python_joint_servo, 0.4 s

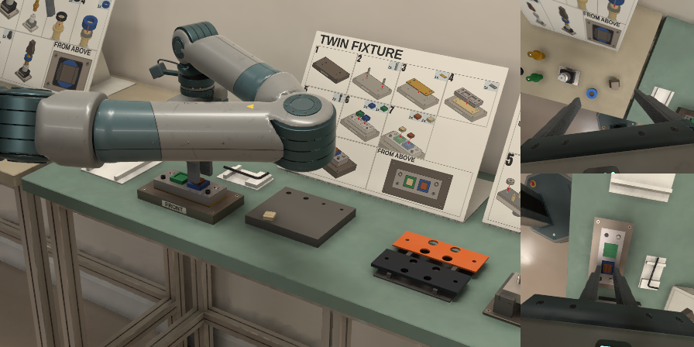R joints 66 89 -54 137 98 -98 -18, 356 -442 71, -1 1 -100, 91 -41 -1, 29. L joints 114 11 -90 64 -70 104 -125, 673 37 283, 0 0 -100, 0 -100 0, 128. Torso joints 582. Camera -1098 -820 817, 88 16 -45, 17 -98 -1
right.servo_j([1.146, 1.558, -0.950, 2.389, 1.718, -1.706, -0.309])
right.gripper.move(0.029)
left.servo_j([1.995, 0.190, -1.579, 1.117, -1.223, 1.813, -2.173])
left.gripper.move(0.128)
torso.move(0.582)

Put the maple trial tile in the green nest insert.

right.servo_j([1.181, 1.816, -1.034, 2.279, 1.747, -1.632, -0.853])
right.gripper.move(0.033)
left.servo_j([1.997, 0.188, -1.578, 1.113, -1.222, 1.816, -2.175])
torso.move(0.580)
